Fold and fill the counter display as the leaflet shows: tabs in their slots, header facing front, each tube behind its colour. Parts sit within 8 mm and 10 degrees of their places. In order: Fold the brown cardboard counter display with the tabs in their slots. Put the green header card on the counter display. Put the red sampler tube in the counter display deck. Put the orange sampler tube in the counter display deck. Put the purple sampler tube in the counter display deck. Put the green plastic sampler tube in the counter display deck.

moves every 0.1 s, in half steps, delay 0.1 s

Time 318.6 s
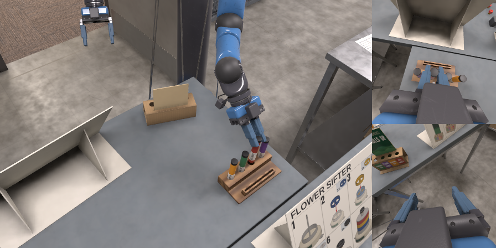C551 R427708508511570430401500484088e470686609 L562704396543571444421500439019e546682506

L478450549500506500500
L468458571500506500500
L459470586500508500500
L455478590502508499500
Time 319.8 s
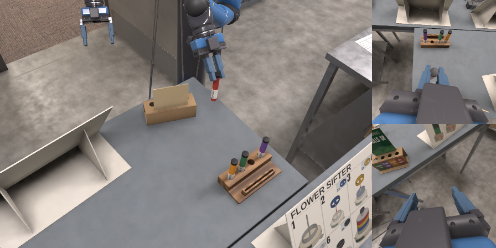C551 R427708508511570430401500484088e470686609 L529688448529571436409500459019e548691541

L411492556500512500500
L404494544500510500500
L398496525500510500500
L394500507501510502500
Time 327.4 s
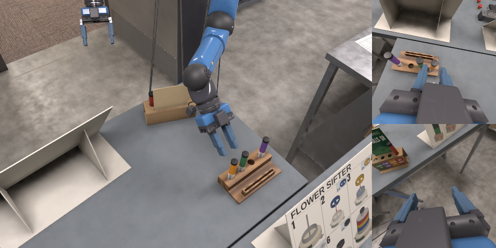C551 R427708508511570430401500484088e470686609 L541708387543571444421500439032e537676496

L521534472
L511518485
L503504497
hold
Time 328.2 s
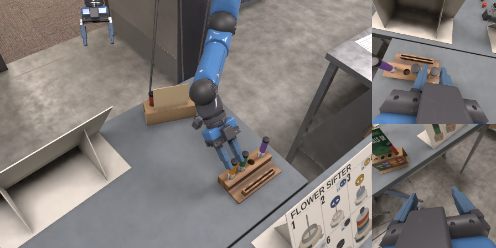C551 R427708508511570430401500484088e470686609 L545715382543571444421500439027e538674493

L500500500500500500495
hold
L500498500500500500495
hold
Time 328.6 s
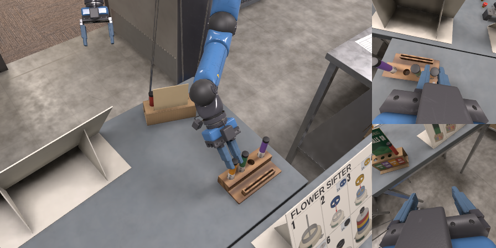C551 R427708508511570430401500484088e470686609 L545715382543571444421500439020e538674492

L500500500500500500495
L500500500
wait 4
L500498500
hold
hold
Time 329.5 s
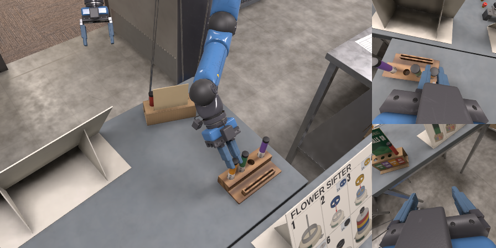C551 R427708508511570430401500484088e470686609 L545715382543571444421500439019e538674492

hold
L501488502
L501472502
L500456500
L498444501
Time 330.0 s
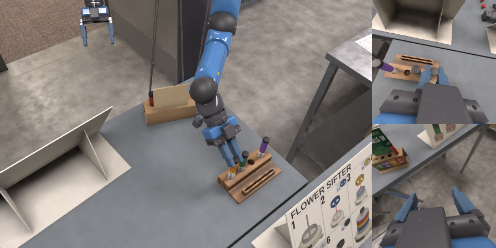C551 R427708508511570430401500484088e470686609 L545711382543571444421500439019e538674492

L497440513
L493442526500502500500
L487448550499504498500
L482454572499506498500
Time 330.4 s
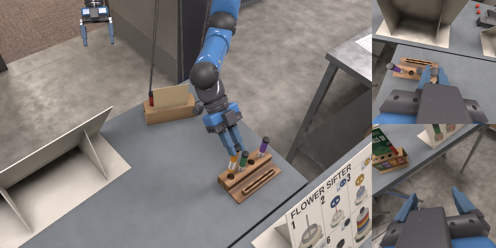C551 R427708508511570430401500484088e470686609 L544699384542571444421499439019e538675494

L478464586502506499500
L476474593502506499500
L474482597500508500500
L473486595500510500500
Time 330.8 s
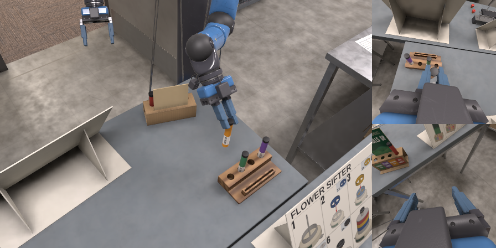C551 R427708508511570430401500484088e470686609 L539691405539570441417500444019e539684511

L471488594502510499500
L470488595502510499500
L468490596500512500500
L468490596500512500500
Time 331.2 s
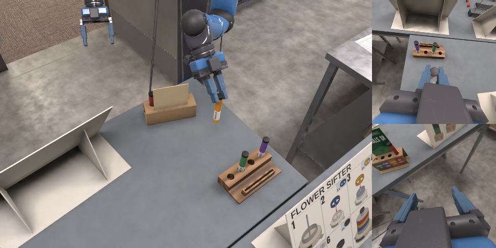C551 R427708508511570430401500484088e470686609 L532687426534570438413500451019e541689526

L464490595502512499500
L457492593502512499500
L451494588500512500500
L443496579501512502500
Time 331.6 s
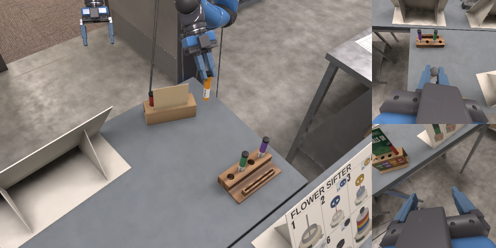C551 R427708508511570430401500484088e470686609 L525685444529570435409500459019e544690536

L434500558501510502500
L427506534500510500500
L417512509500510500500
L409520487502510499500
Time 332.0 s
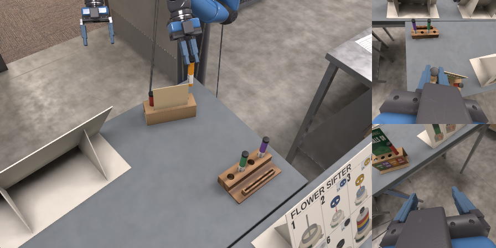C551 R427708508511570430401500484088e470686609 L509685458523570433405500468019e543691539

L414530475500508500500
L429540471501508502500
L454544476
L479542487500504503500
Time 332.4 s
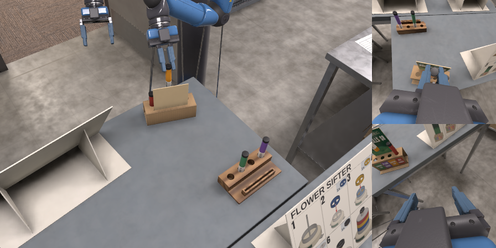C551 R427708508511570430401500484088e470686609 L491693453520571432404501473019e536689534

L493526495
hold
hold
hold
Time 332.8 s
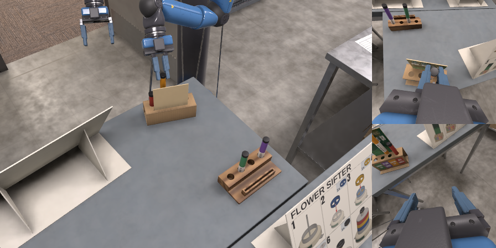C551 R427708508511570430401500484088e470686609 L490697452518571432403499474019e538690535

L499508498502500499500
L499518498503500497500
L499522498
L500524500
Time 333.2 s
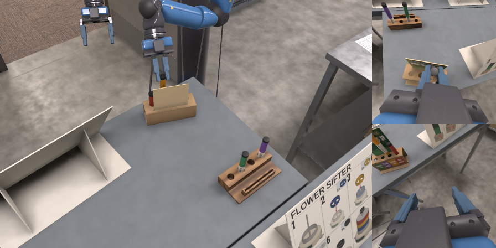C551 R427708508511570430401500484088e470686609 L490699451518571432403501474019e537690535

L500532500
L500542500
L500546500
L500546500
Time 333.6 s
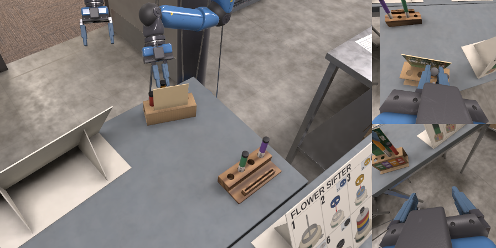C551 R427708508511570430401500484088e470686609 L490707451519571433403501474019e539690536

L501538502
L501526502
L500516500
L500508500500500500510
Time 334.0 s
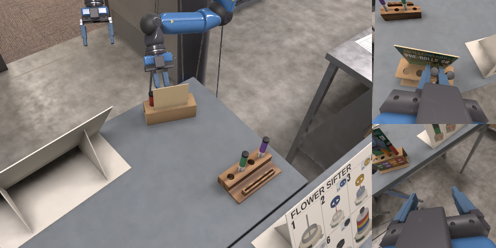C551 R427708508511570430401500484088e470686609 L490715451519571432403501474019e541690538

L500504500500500500508
hold
hold
hold
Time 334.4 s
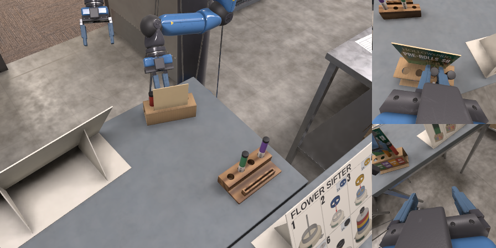C551 R427708508511570430401500484088e470686609 L490716451519571432403501474028e541690538

hold
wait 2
L498490507
L496482517
L495472528
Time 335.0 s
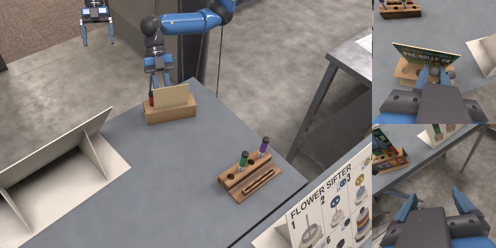C551 R427708508511570430401500484088e470686609 L489715452518571432403501474027e541690538

L494464534
L500458531
L514452523500498500500
L536446506500494500500
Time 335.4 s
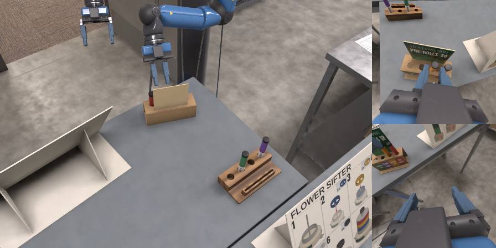C551 R427708508511570430401500484088e470686609 L489707459518571432403500474027e542690539

L559446490500492500503
L578454472500490500500
L586464460500488500500
L588476450499488498500
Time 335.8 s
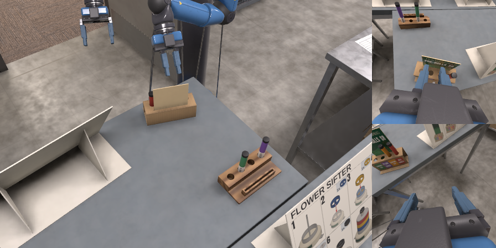C551 R427708508511570430401500484088e470686609 L501697457522572434405500469027e544691540

L587488446499486498500
L586500441499484498500
L584510438499484498500
L581516435499484498500
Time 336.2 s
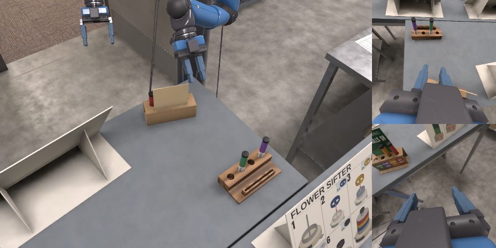C551 R427708508511570430401500484088e470686609 L520694445528571436409500460030e545691538

L580520434500486500503
L580524434498486501500
L578526435497484500500
L577526436499486498500
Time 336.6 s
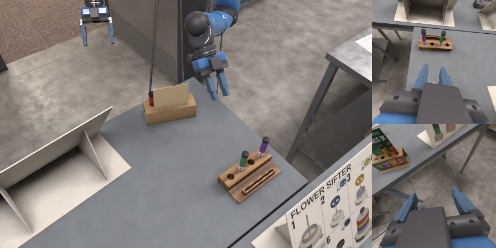C551 R427708508511570430401500484088e470686609 L540699429536571440414500448033e545690531

L578524435499488498500
L580522436498490501500
L575520440498490501500
L563516453
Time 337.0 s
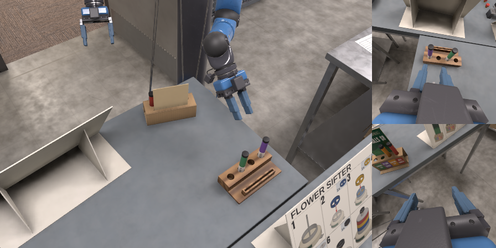C551 R427708508511570430401500484088e470686609 L556704417541571443419500442033e546689524

L544510466500496500500
L522504482
L506500495499500498500
hold
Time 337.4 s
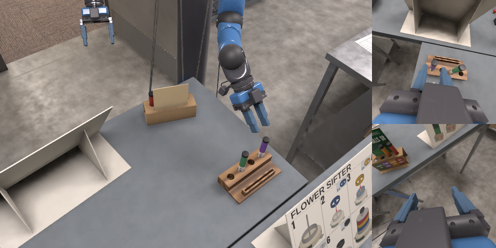C551 R427708508511570430401500484088e470686609 L566706409543571444421500438033e548687518

hold
L505512491
L512526480
L518532475
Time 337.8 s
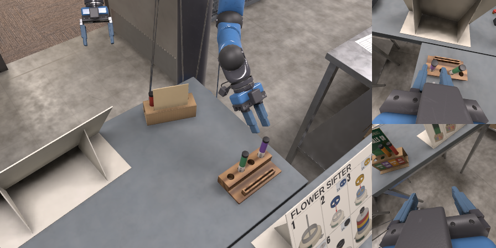C551 R427708508511570430401500484088e470686609 L567708408544571444421500439033e548687517

L521530475
L516524479
L511518485
L506510492
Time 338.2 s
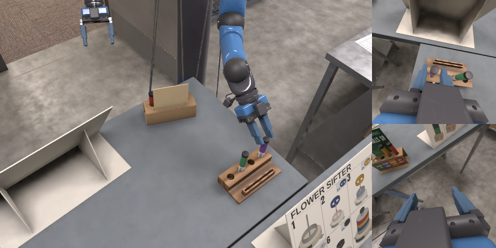C551 R427708508511570430401500484088e470686609 L570714403544571444421500439033e549686514

hold
hold
L498500501500502500495
hold
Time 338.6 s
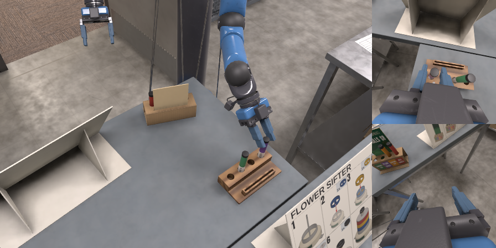C551 R427708508511570430401500484088e470686609 L571715402543571444421500439033e549686514

hold
L500498500
hold
L500498500500500500495
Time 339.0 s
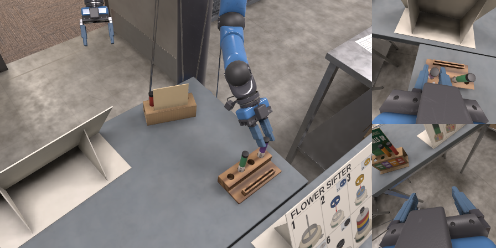C551 R427708508511570430401500484088e470686609 L571715402543571444421500439028e549686514

hold
L500500500500500500495
hold
L500500500500500500495
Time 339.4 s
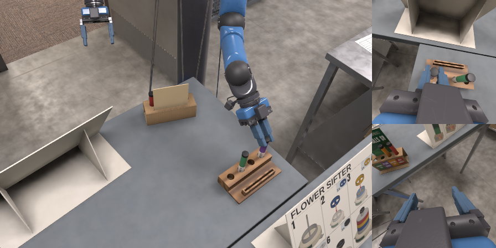C551 R427708508511570430401500484088e470686609 L571715402543571444421500439019e549686514

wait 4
L500488500
L500474500
L500456500
L498444501
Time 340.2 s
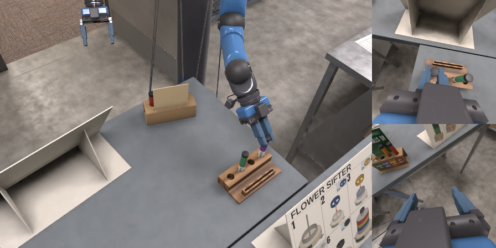C551 R427708508511570430401500484088e470686609 L571711402543571444421500439019e549685513

L494440508500502500500
L484442518500504500500
L471448537500508500500
L458456553500512500500
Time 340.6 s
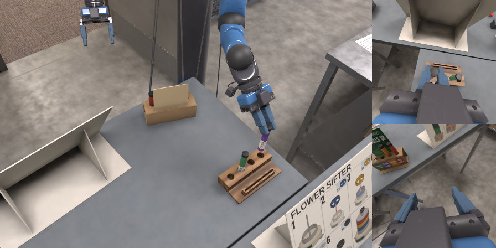C551 R427708508511570430401500484088e470686609 L569700404542571443420500441019e548685513

L447462565500514500500
L439468571500516500500
L436476574502518499500
L435482575502518499500
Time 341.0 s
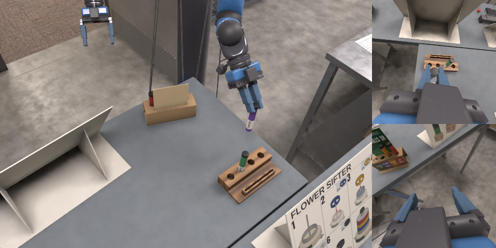C551 R427708508511570430401500484088e470686609 L558691417536570438414499450019e547688523

L432486575501516502500
L431488573501516502500
L431490573500514500500
L431492573500512500500
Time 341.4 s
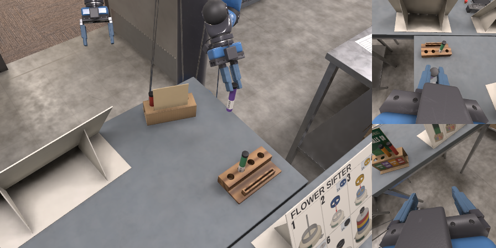C551 R427708508511570430401500484088e470686609 L543687434527571435408500461019e547690535

L427494571500512500500
L424496568500510500500
L419500562501508502500
L416502552501506502500
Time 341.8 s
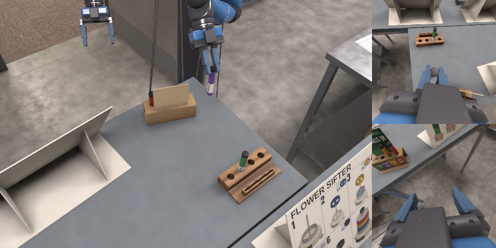C551 R427708508511570430401500484088e470686609 L527686449522570432405500469019e550691544

L416508533500506500500
L421516514
L428528495501502502500
L436540483501504502500
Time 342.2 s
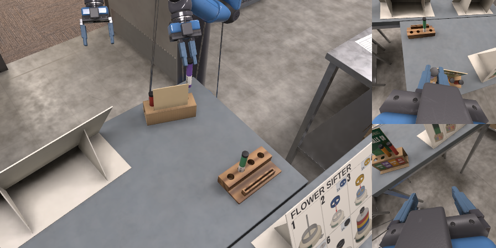C551 R427708508511570430401500484088e470686609 L509687457519570431404500473019e547691542

L456544482
L478542489
L492526496
hold
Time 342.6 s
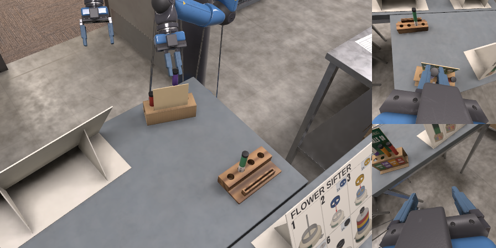C551 R427708508511570430401500484088e470686609 L499696454518571432403500474019e544691540

hold
hold
L500508497502500499500
L502516496
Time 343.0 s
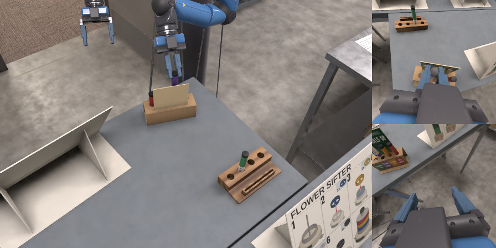C551 R427708508511570430401500484088e470686609 L499697454518571432403499474019e544691540

L502520499
L501524502
L501534502
L500542500
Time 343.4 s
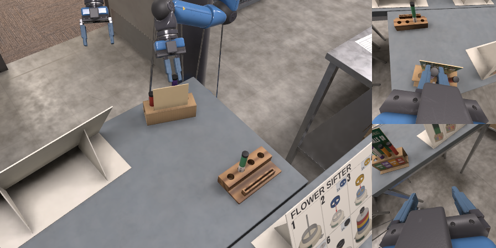C551 R427708508511570430401500484088e470686609 L499702454518571432403500474019e546691541

L500546500
L500546500
L500538500
L500526500
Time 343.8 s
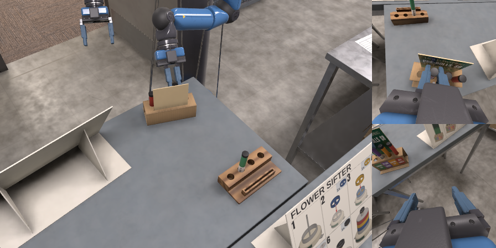C551 R427708508511570430401500484088e470686609 L500713453518571432403500474019e548691543

L500516500
L501510502500500500510
L500504503500500500508
L498500501
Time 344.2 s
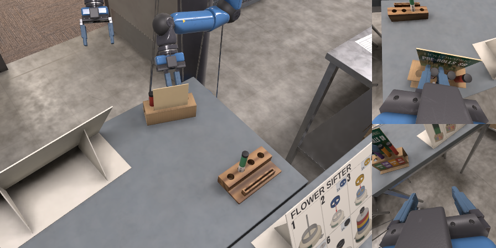C551 R427708508511570430401500484088e470686609 L500716453518571432403500474019e549691544

hold
hold
hold
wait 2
L498490507
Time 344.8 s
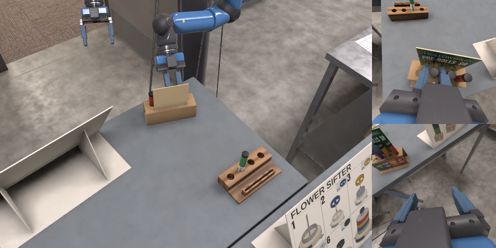C551 R427708508511570430401500484088e470686609 L499716454518571432403500474027e549691544

L496482517
L495472528
L493464532
L497456528502498499500
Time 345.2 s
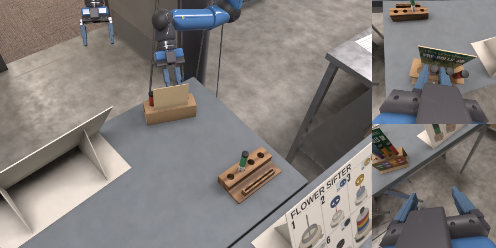C551 R427708508511570430401500484088e470686609 L498711458518571432403500475027e550691544

L507450518502496499500
L522444492500494500500
L540440467500492500503
L556448443500488500500
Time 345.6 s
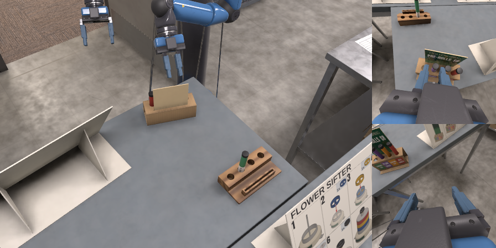C551 R427708508511570430401500484088e470686609 L501700459520571433404500471027e547691542

L564462426500486500500
L566480417500484500500
L566494414499482498500
L565506412499482498500
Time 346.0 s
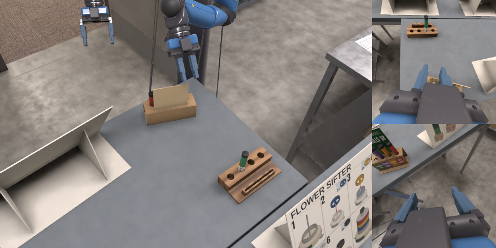C551 R427708508511570430401500484088e470686609 L515693443527572436408500461030e542690534

L564514411497484500500
L561520410497484500500
L559524412500484500503
L559526412500484500500
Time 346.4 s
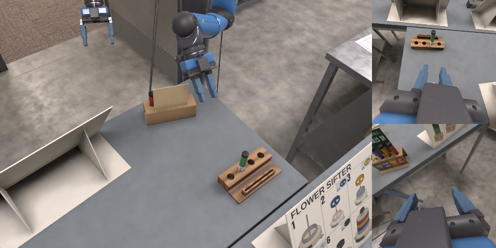C551 R427708508511570430401500484088e470686609 L528696426535571439413500451030e540689526

L559528412497486500500
L558530413497488500500
L554532418500490500500
L543526433500494500500
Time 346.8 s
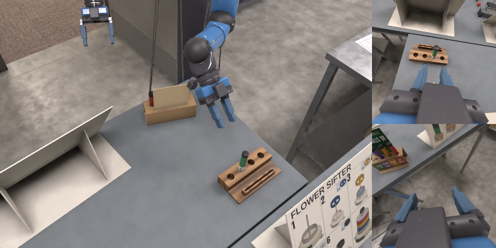C551 R427708508511570430401500484088e470686609 L541702406541571443419500442033e540685513

L530518452
L515510474
hold
hold
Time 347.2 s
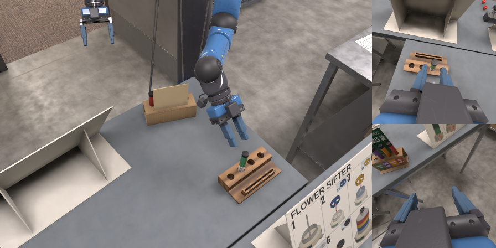C551 R427708508511570430401500484088e470686609 L549706395543571444421500439033e541681504

L498500501
L500500500500498500500
hold
L503508495
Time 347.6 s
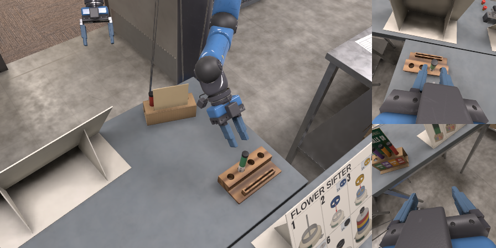C551 R427708508511570430401500484088e470686609 L548706395543571444421500439033e541681504

L511518485
L516526479
L519530476
L519530476
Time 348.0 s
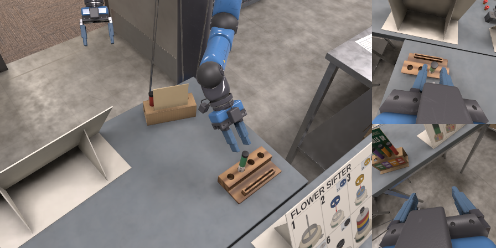C551 R427708508511570430401500484088e470686609 L551711392543571444421500439033e542680502

L515524480498500501500
L509514490
L505504496
L500500500
